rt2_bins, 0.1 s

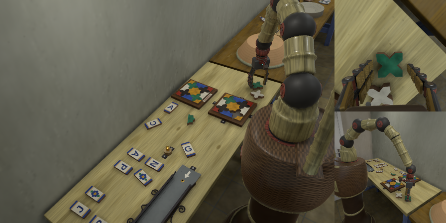R 156 -641 874, 0 1 -100, -92 -40 0, 77. Base. Camera 208 858 1963, 26 -70 -67, -96 -28 -8

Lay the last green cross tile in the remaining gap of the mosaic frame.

0 128 128 128 128 128 128 151 128 128 128
